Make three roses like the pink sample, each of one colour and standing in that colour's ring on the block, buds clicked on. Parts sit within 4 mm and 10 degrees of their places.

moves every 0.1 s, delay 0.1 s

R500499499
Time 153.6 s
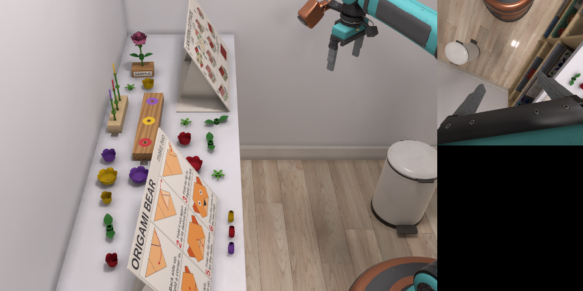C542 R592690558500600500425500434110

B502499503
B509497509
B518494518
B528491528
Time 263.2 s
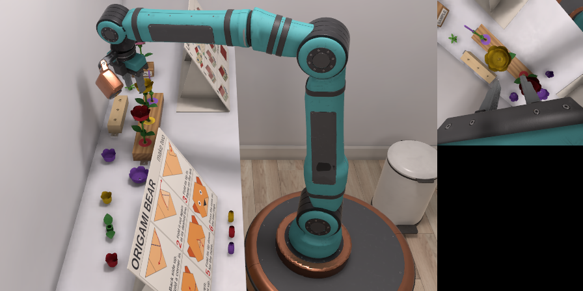C542 R435707545510598515584500445042

R483519425500494500500
R484528427499493500500
R485537431499492500500
R486543434499491500497
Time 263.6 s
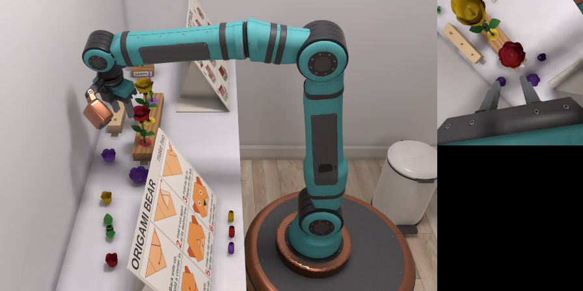C542 R429714521509598516588500452042

R487546435499491500500
R486547436499492500500
R486546438499493501500
R486544442499494501500
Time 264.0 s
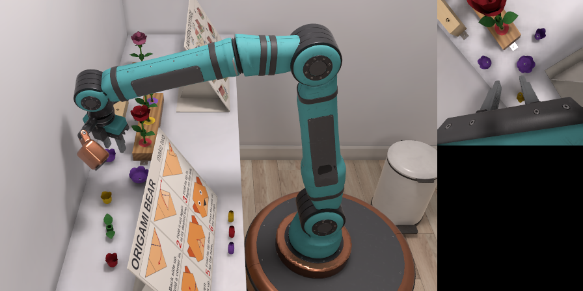C542 R424729499508598517592500460039

R487538449499495501500
R489533457499496500500
R491524468499497500500
R494517477
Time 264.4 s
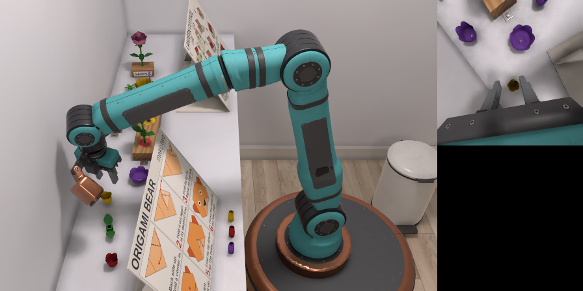C542 R420742482506598517594500466039

R497509487
R499503494500499500500
hold
hold
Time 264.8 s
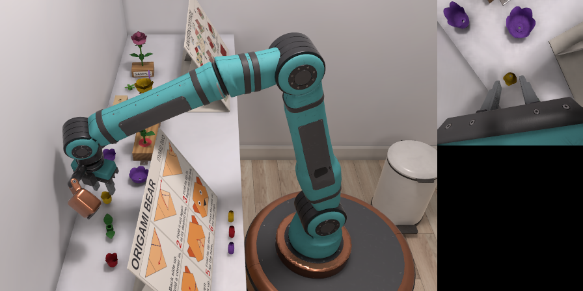C542 R418746477506598517594500467039

hold
R501499501
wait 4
R501499502
hold
hold
hold
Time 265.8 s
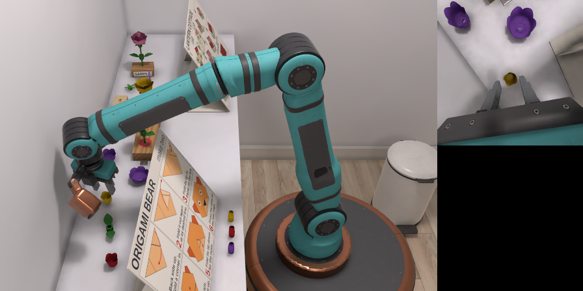C542 R418746478506598517595500467039

hold
R501508501499500501500
R501517502
R501522502
R501520501
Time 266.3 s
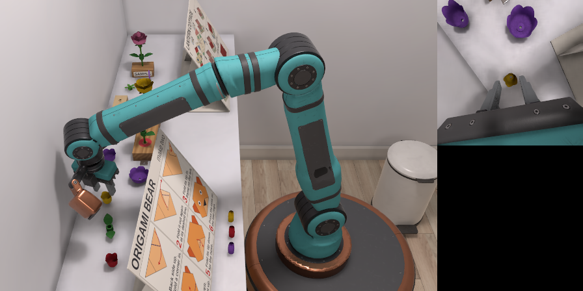C542 R418748478506598516595500467039

R501512501
hold
R501501501
hold
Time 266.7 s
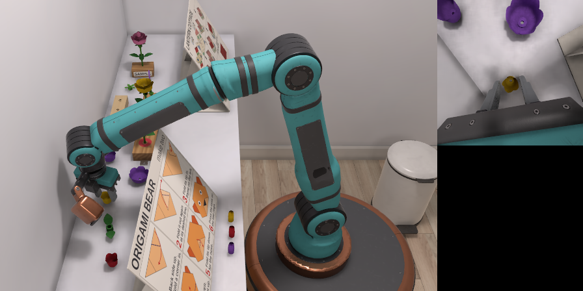C542 R418754478506598516595500467039

R501499500500500500482
hold
hold
hold
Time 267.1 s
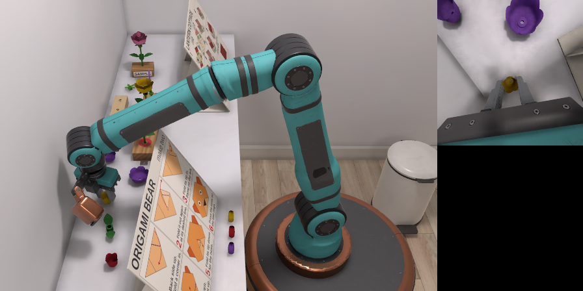C542 R418754478506598516595500467028

hold
hold
hold
hold
R501490501
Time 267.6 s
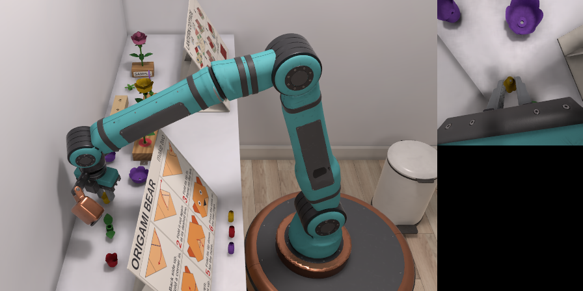C542 R418754478506598516595500467023

R501482504
R504472513
R507467525
R511461540
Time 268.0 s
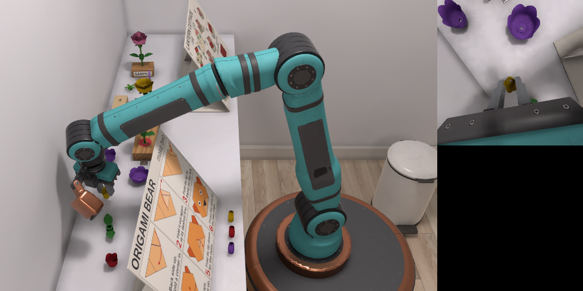C542 R419748480506598516595500468022

R514455553
R515450562
R514448567500500500500
R509446568
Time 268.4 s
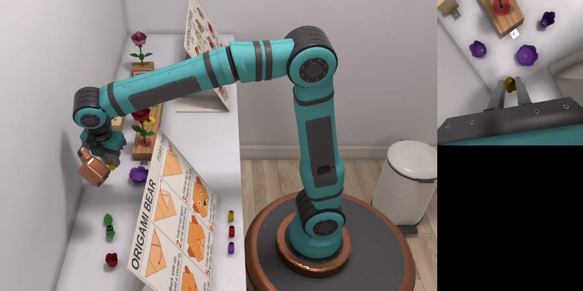C542 R423734497505599516595500468022

R505446569
R502446569
R502448570
R507453570
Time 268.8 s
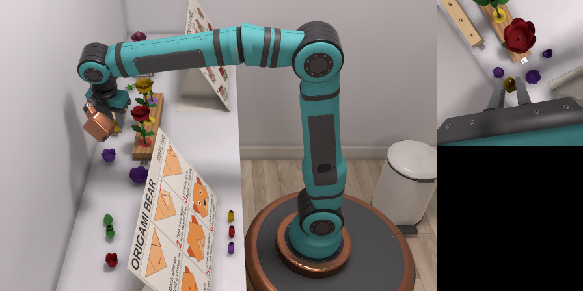C542 R424716520505599515595500468022

R514460568
R520470563
R522478557
R520487548
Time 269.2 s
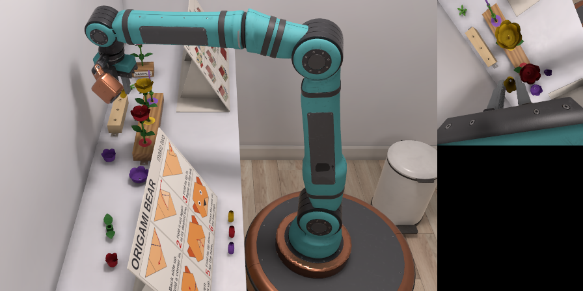C542 R428704542505599515595500468022

R516492539
R512496528
R508497519
R505498510
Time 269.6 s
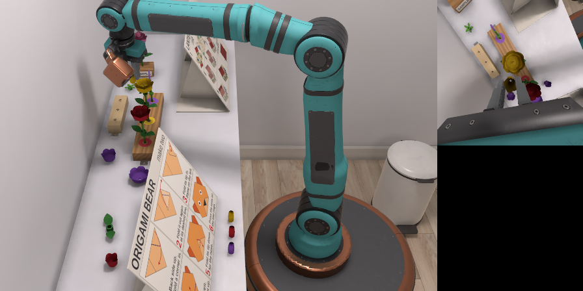C542 R433701555505599516595500468022

R503499505
hold
R501499500
hold
hold
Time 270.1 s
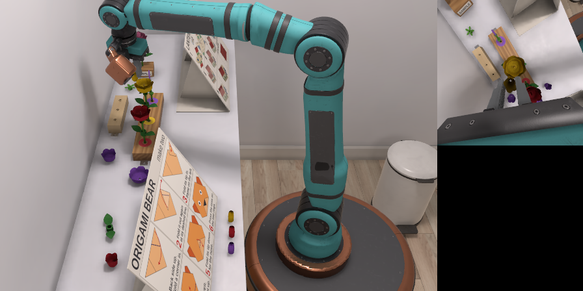C542 R434701557506599516595500468022

hold
hold
hold
R501499498
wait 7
R509500506
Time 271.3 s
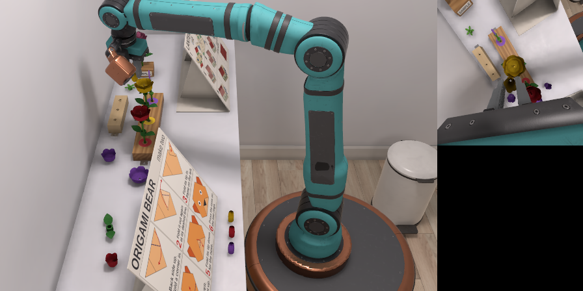C542 R434701556506599516595500468022

R516502513
R519508515
R515514512
R509517507
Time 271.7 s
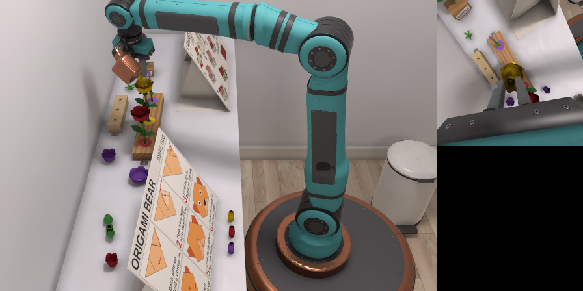C542 R438703560505599516595500468022

R504516503
R502513500
R501512499
R501508499
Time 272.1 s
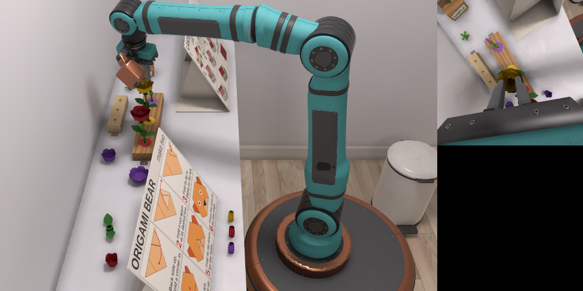C542 R439709562506599516595500468022

R501504499
hold
hold
hold
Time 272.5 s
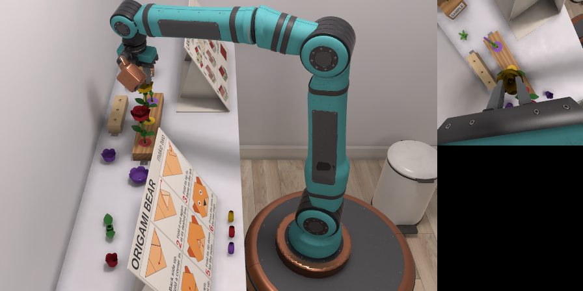C542 R440710562506599516595500468024

hold
R501499499500500500514
hold
hold
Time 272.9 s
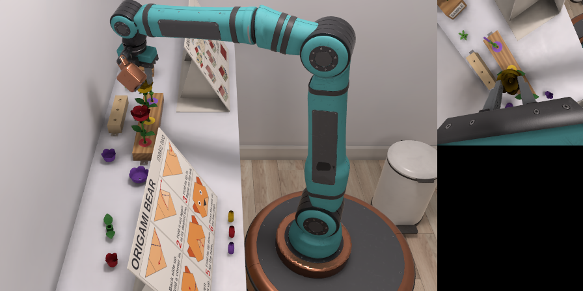C542 R440710561506599516595500468040

hold
R501495499
R501488497
R499484489
R497485476501501500500
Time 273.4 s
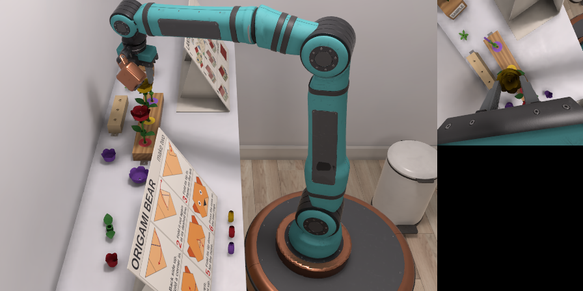C542 R440709561506599516595500468040

R495491459501503500500
R493498442501504500500
R492505430501505500500
R492510422501505500500
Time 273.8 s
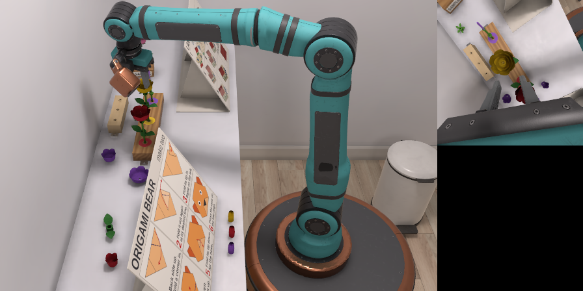C542 R438706547506598517594500465040

R494515420501506500500
R495520419500507499500
R497524419500507499500
R498526420500508499500
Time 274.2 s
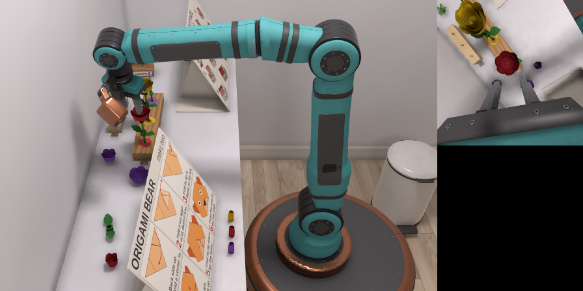C542 R435711521508598518591500458040

R499528420500508500500
R498528420500509500500
R498528419499509500500
R498527420499509500500
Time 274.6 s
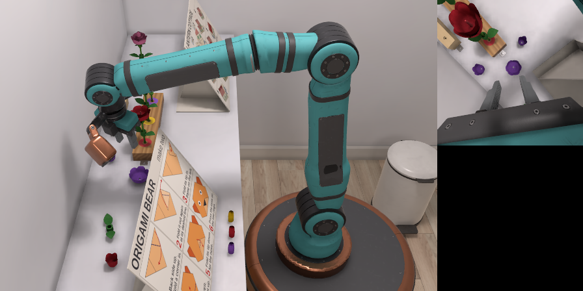C542 R435721495510598519586500450040

R498527420499509500500
R498527420500510500500
R497527420500511500500
R497528420500512499500
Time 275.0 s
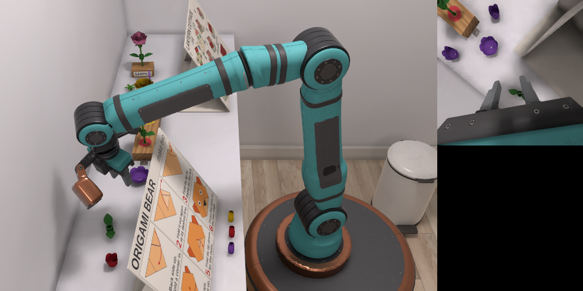C542 R434730468513598518580501441040

R497527422500512499500
R497528424500513499500
R497525430501512499500
R497522439501512498500
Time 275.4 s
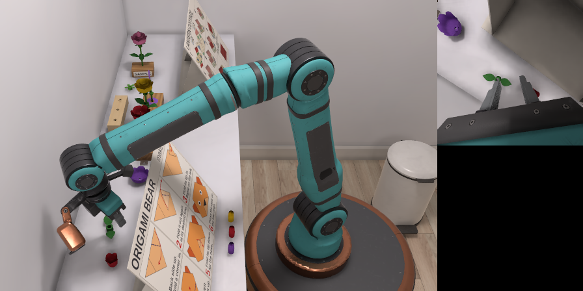C542 R433739442516597517571501430040

R497517451500510498500
R497512464500508499500
R498507478500505499500
R500504488500503500500
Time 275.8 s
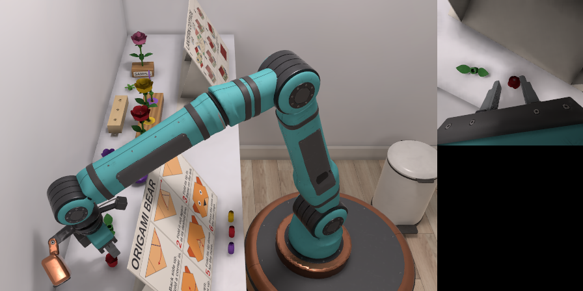C542 R431745426520597517563500423040

hold
hold
hold
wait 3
R501498501
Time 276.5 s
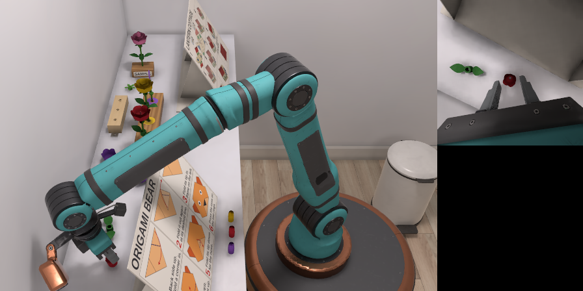C542 R431746424520597516562500421040

hold
R501497502
R501498503
hold
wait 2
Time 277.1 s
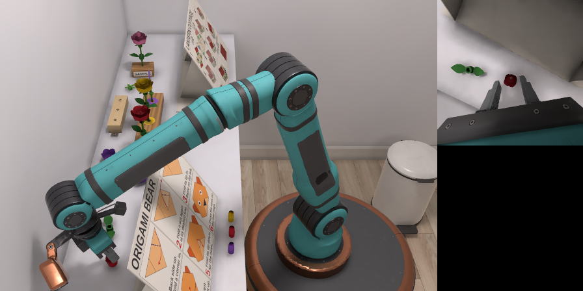C542 R431746425520597516562500421040

R500507502
R500516503
R500522503499500499500
R501520502
R501513501
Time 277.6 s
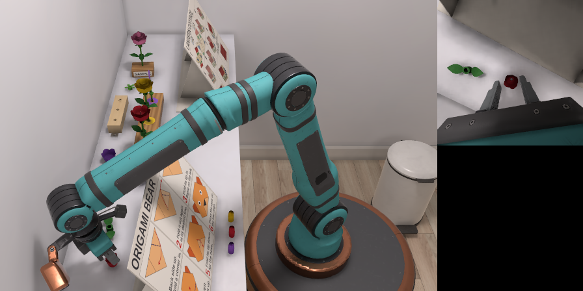C542 R431750425520597516562500421040

hold
hold
hold
R501498501500500500481
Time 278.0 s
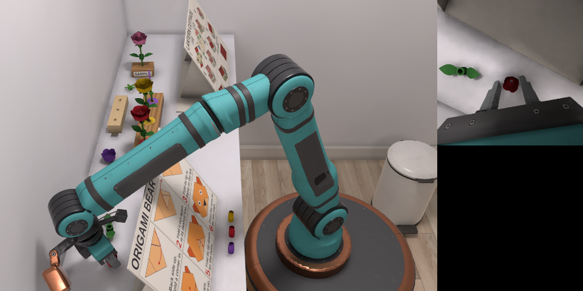C542 R431754425521597515562499421040

hold
hold
R501499500
hold
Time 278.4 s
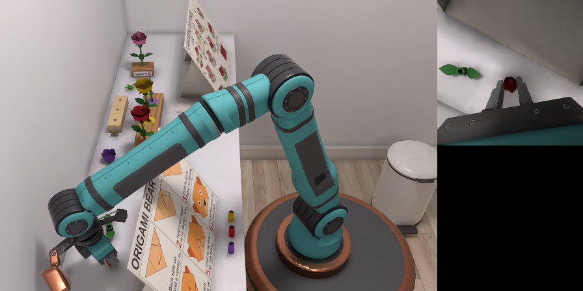C542 R431754425521597516562499421025

hold
hold
R501491501
R502483504
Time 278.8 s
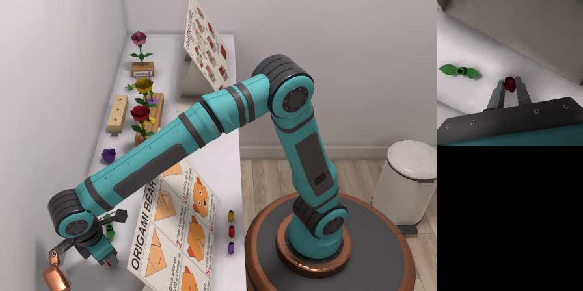C542 R431754425521597516562499421022

R503477513500498501500
R506475526500496501500
R508475543500493501500
R509473557500492500500
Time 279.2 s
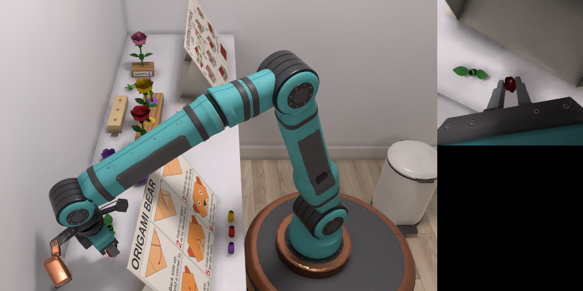C542 R432747430520597516564500423022

R508471568500492500500
R507469573500493500500
R504467575500494500500
R501466575
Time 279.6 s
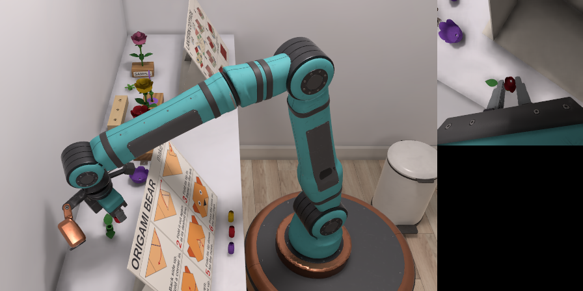C542 R434738452518597517570499429022

R499465575
R498464575501499500500
R498464575
R498465576
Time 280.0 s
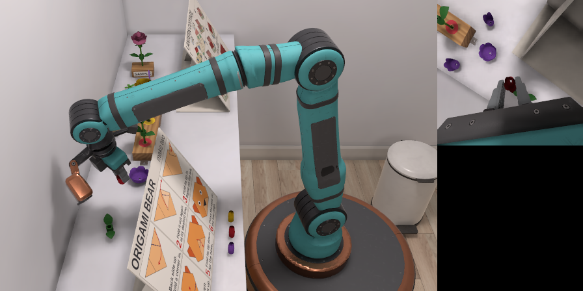C542 R434727476518597517572499431022

R498465576
R499465575
R499466571
R499469567501499500500
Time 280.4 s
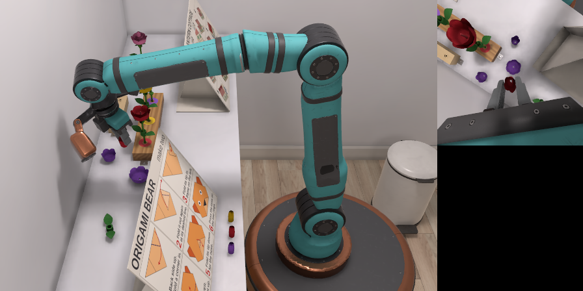C542 R433715501518597518572499431022

R500476561
R500482555
R501489546
R502494538
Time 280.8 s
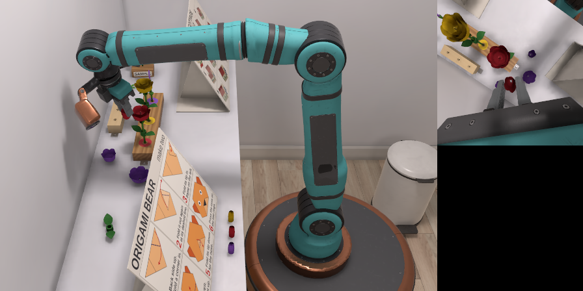C542 R432708521518597518573499432022

R502498528
R502499519501499500500
R502499510
hold
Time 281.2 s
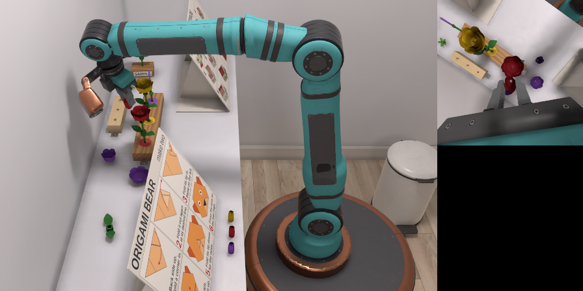C542 R433707531518597518573499432022

R501499501
hold
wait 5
R501500498
hold
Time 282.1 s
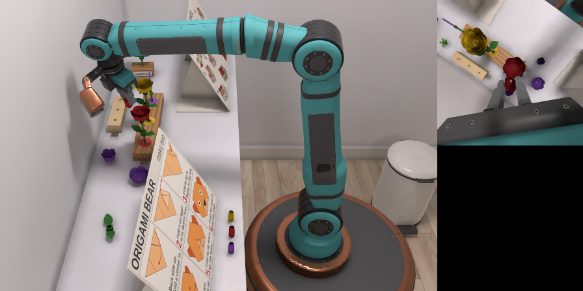C542 R433707531518597519574500432022

hold
hold
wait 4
R510500504
R519502507
